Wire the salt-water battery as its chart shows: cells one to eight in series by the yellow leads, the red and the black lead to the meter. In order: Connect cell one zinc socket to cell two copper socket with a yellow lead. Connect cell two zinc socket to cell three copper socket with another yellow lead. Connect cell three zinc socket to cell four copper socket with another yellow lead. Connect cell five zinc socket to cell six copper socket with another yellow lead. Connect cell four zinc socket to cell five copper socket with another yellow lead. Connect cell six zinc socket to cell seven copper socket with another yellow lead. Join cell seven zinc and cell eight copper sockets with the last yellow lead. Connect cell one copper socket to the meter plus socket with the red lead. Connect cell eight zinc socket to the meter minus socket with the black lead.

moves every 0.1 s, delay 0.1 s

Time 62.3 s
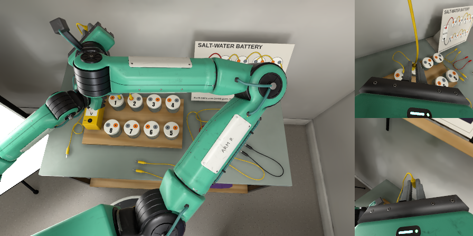C568 R446627366474538589578454542011e551623321 L443700366550559563579500438011e343697280

R529545509497518507500 L536505513498502502500
R530547509497519508500e506518502 L530516511498502501500
R529548509497519509500e507519501 L520527508499502501500
R530546508498519509500e507521501 L512536505
R533545509499521509500e506522502 L508540504499501500500
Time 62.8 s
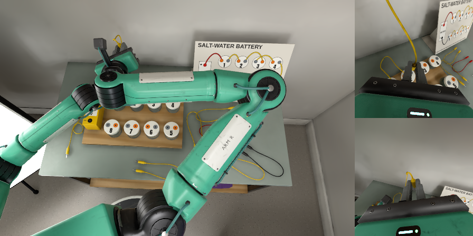C568 R462652372498541591593468517011e554632321 L457710372550563560577500436011e356696284

R536542511500522510500e504521501 L507540505
R539539513501524511500e506517499 L505536504
R542535513502526512500 L504531501
R541532512503526512500 L501523500
R538529511503524511500 L499515500
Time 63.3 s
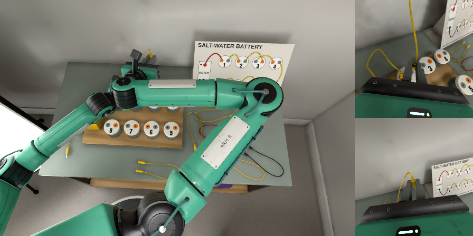C568 R486676380533543584594491467011e558644321 L460731375550563559576499435011e363706281

R529521509503518508500 L499508499500500501500
R518513505503512505500
R508505501
hold
R499498498500500500500 L499499499
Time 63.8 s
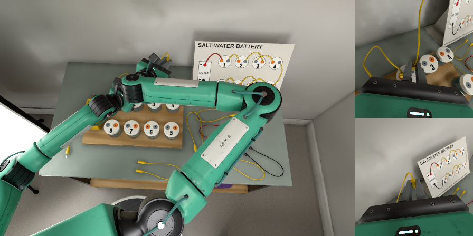C568 R495683383546543578586500449011e559648320 L460733375550564559576500435011e363706281

hold
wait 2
L499498498504500497500
L499498498508500493500
L498498497512500489500
L498497497516500486500
